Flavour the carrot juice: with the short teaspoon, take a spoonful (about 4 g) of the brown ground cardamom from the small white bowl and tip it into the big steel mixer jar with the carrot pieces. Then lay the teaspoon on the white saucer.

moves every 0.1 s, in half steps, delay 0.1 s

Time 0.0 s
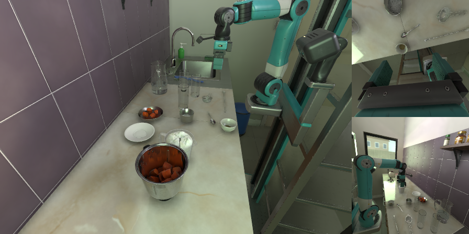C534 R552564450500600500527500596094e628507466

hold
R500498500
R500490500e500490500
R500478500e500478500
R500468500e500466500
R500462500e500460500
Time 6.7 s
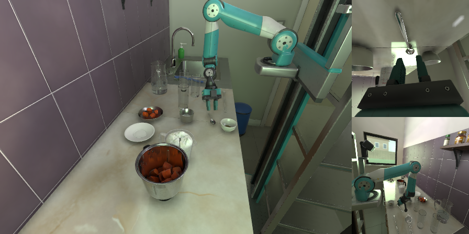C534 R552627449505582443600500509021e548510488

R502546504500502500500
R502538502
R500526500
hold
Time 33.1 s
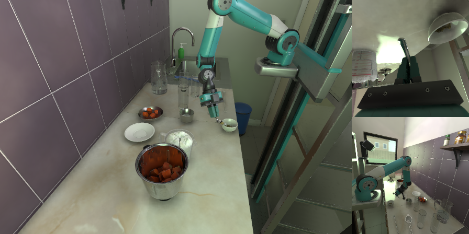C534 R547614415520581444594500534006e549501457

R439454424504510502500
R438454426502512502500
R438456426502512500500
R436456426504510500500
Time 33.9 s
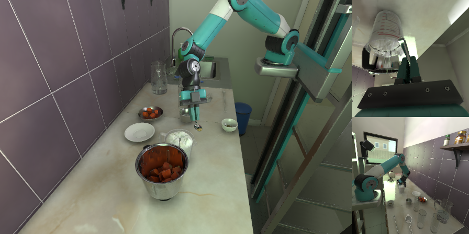C534 R519595381510584447598500518006e556496438

R435472420504514500500
R435478422504514502500
R446486433507516511500
R458490447510518519500
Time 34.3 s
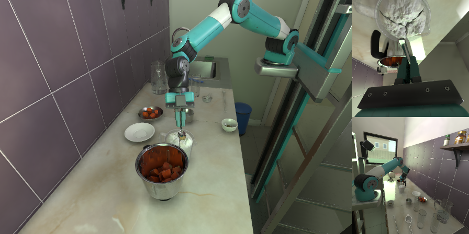C534 R505589364503586449600501508006e555505429

R478492469513514526500
R493496489515512530500
R504496500516510532500
R506496501520508535500
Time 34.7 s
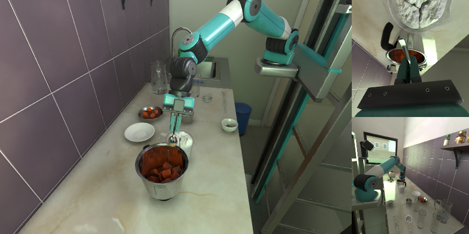C534 R501588358481589458598520498006e561504421

R506496501522506533500
R506498501522506533500
R504498500522506531500
R504496498524504531500
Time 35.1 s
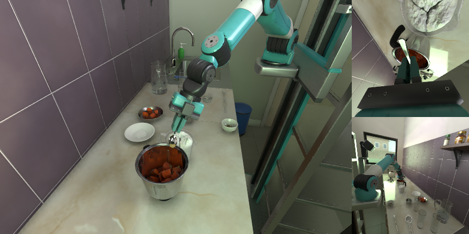C534 R502587358458587474590543498006e570498414

R504496498525504529500
R504498497525502529500
R502498496527500529500
R502498496527500527500
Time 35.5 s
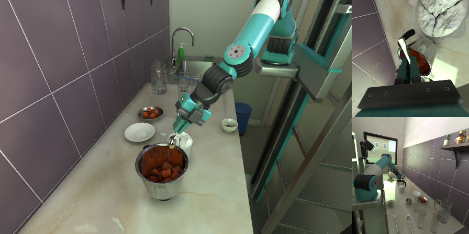C534 R503586357439579490578562506006e577500405

R503498494527500525500
R503498494527498525500
R501498494529496524500
R501498492530496522500
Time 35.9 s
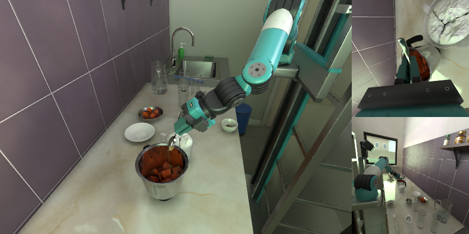C534 R503585355425566504565573522006e583508397

R501500492530494522500
R499498492532492522500
R499498492532492518500
R499498492532492516500
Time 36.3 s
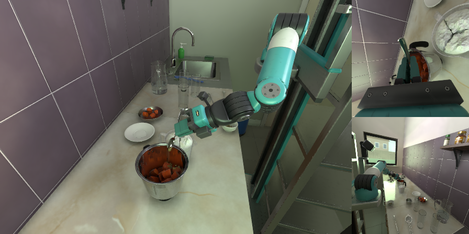C534 R503585354415551514552575542006e587519391

R497498492532490516500
R495500491533488514500
R495500491533486512500
R495500491531486510500
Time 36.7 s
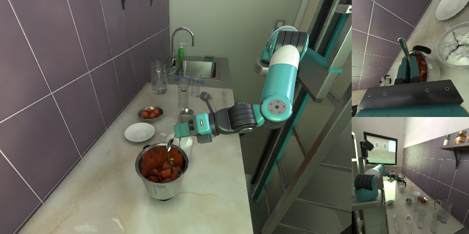C534 R503584352409537518540566564006e589530387

R495498491527486507500
R497500494522488505500
R497500496512494501500
R498500498504498500500
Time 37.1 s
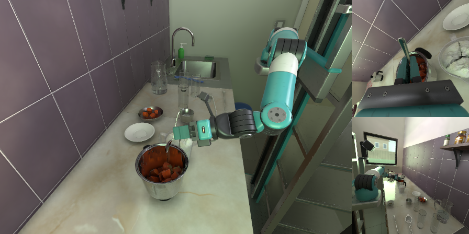C534 R502584350406530515530554578006e589535387

hold
hold
hold
hold
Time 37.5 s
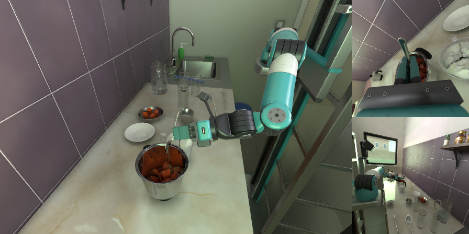C534 R502584350406530515530554579006e589536387

hold
R504490515498502496500
R510480531495506489500
R518470553492510481500
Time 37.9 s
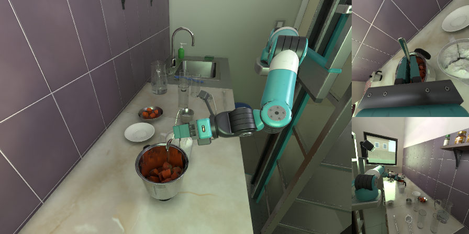C534 R502583352407532516532554578006e589533387

R528470570491514475500
R538480585489518471500
R544496588490520469500
R551514591492522467500
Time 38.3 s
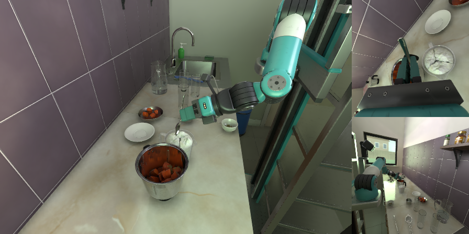C534 R509578368416550523550552570006e589509393

R557528592494522467500
R562540590496522469500
R562546584497520471500
R563550576499520474500
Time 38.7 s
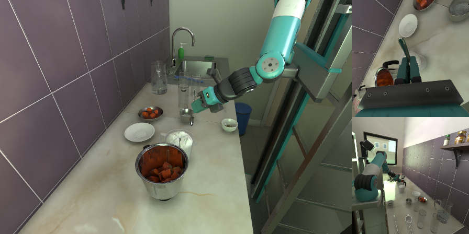C534 R522585388434568532571541558006e589494401

R565552576499520476500
R568554575499520476500
R572554573499520476500
R574552571501520476500
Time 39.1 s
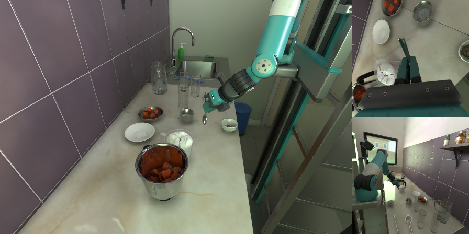C534 R536596404453579539585527546006e588490404

R574546569501518476500
R576542568501518476500
R582538568503520476500
R583528564503520478500
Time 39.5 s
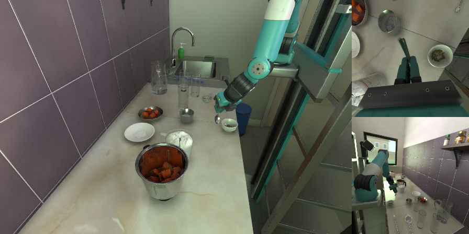C534 R553606420474585545594511533006e585490406

R576516556502518480500
R557510543502514482500
R537506527501510488500
R520502515501506494500
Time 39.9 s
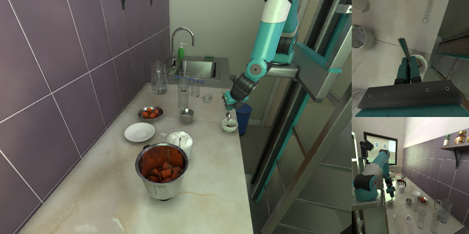C534 R568610431492587549598497522006e583490408

R509500505
hold
hold
hold
R502516504
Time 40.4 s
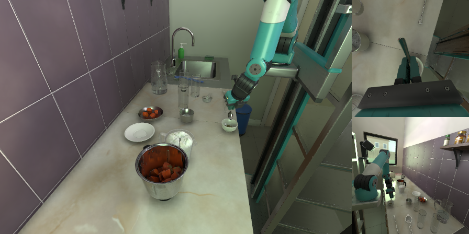C534 R570610432494587549598496520006e583490408

R503534508
R505544511500502498500
R507546511
R503536508
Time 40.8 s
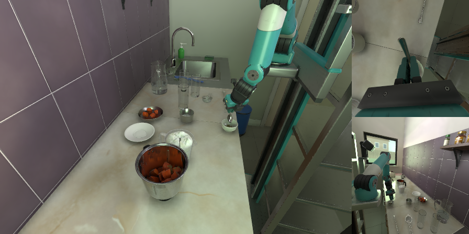C534 R571616434495587550598495519006e580496406

R500524502
R496514498500504502500
R493506495500510502500
R489502495502516500500
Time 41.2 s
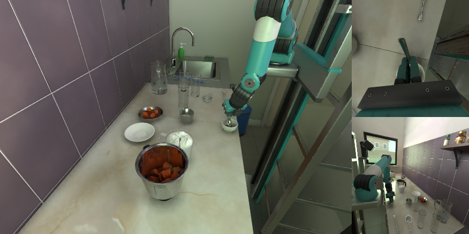C534 R571622435495587550598495518006e577502404

R489500495502518500500
R491500493498512502500
R493502493492508501500
R495504491488504499500
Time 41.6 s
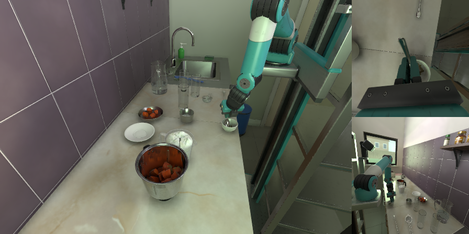C534 R568623433500587550600496507006e575503406

R495504491486500498500
R495504489488500501500
R495504491488498501500
R495504495490490501500
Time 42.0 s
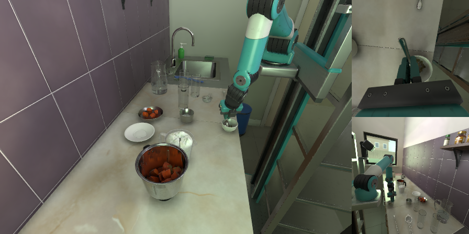C534 R567624431501591542600496506006e573501409

R494502499492480501500
R494502499494472503500
R494502499493466505500
R494502497492464503500
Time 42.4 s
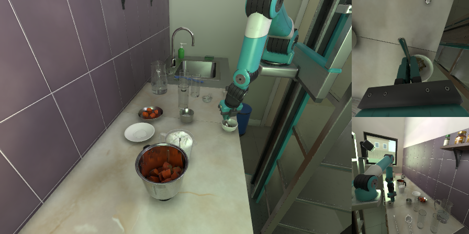C534 R566624431495593535598498520006e572500409

R494502499492464503500
R492502499490464503500
R492502497490464503500
R492502497492464501500
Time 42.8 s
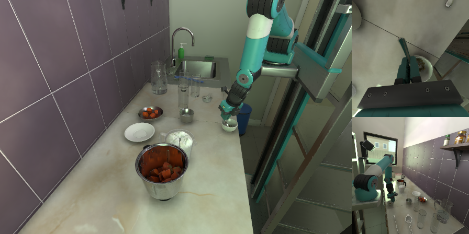C534 R564625430484595526589503546006e572500409

R495504495492466501500
R493504495490466501500
R493502495490464501500
R493502493490464501500
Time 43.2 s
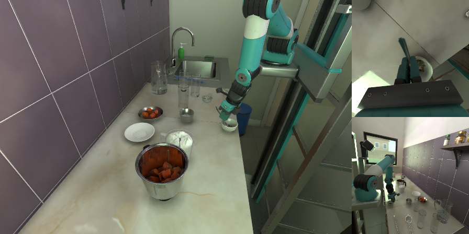C534 R563626429478596514573507568006e570501412

R493502493492466501500
R493502493492466499500
R495502493490468499500
R498504496490476497500
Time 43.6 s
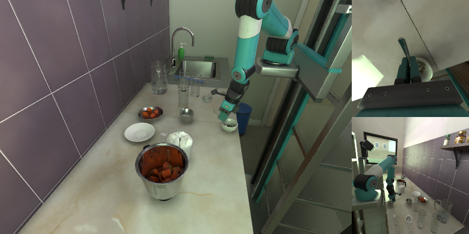C534 R561626428476597501553512584006e565501417

R504504498493484495500
R508504499495490493500
R512506499495494491500
R513504506495498495500
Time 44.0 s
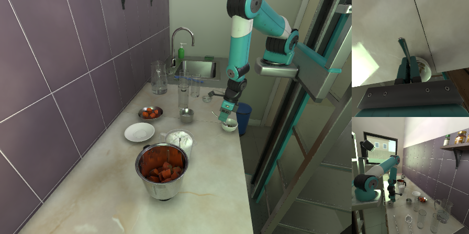C534 R562627427479597492541516590006e561501423

R515500512496502500500
R515500512498504500500
R511500511496506500500
R509500509497510494500
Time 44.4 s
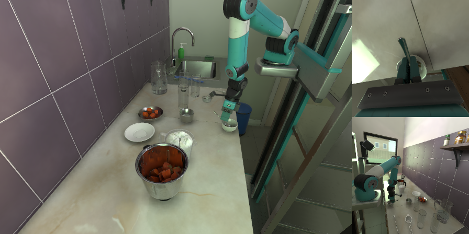C534 R565627429481598489542518589006e559503425

R505500507497516488500
R505500507496522481500
R507500507495526477500
R509500507493526477500
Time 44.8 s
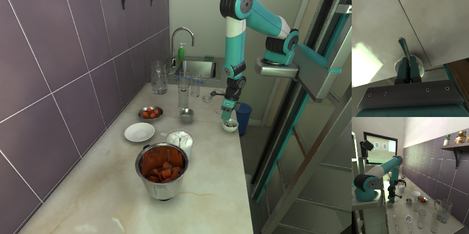C534 R566627431488599488554516583006e556502430

R509500507491526477500
R507500509487524474500
R507500507485520472500
R505500507481514472500
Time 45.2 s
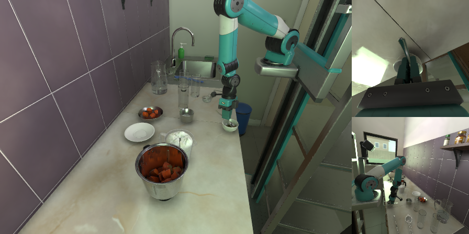C534 R568628432504598482571510570006e552502440

R502500502479506471500
R498494502481502474500
R494490501485502474500
R489488505483502476500
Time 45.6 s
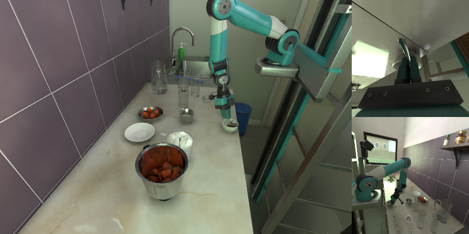C534 R569627433523592468577503564006e547505455

R487488507479500477500
R489490507482498484500
R491494505487500490500
R496498502493500495500
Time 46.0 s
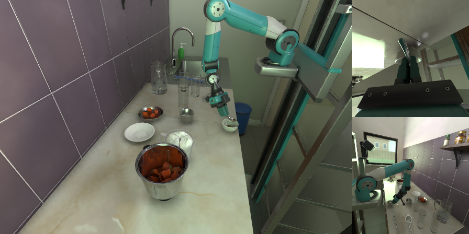C534 R567625434536583457577499563006e545508465

hold
hold
hold
hold
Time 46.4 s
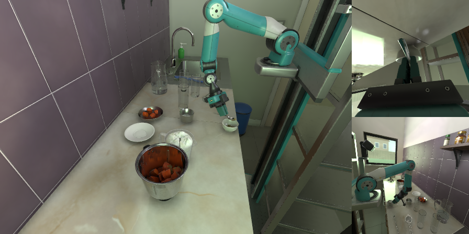C534 R566624435539579453577500564006e545509467

hold
R489492489500504500500
R477486473500508500500
R459476453502510502500
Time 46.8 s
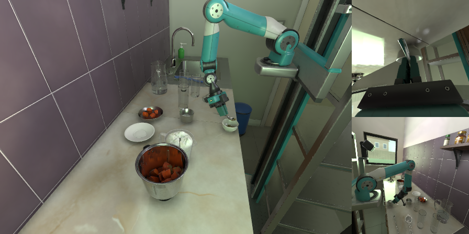C534 R565624434538580453578500563006e545508467

R445468439502514502500
R438460428504516502500
R434456426504518502500
R435454424502518502500
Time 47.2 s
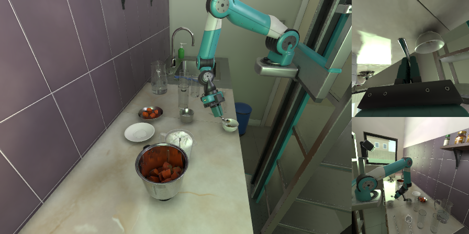C534 R554617421532581451584500555006e548502457

R435456424502518502500
R438456426502516502500
R434454426502516502500
R434454426504518502500
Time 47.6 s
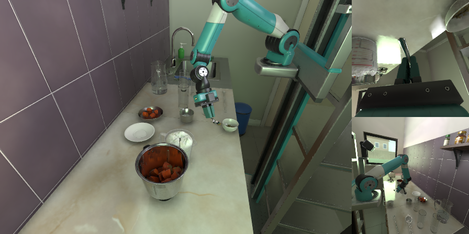C534 R540607405525583449590500543006e552497448

R435456424504518502500
R435460424504518502500
R435462424502520502500
R435464422502520502500
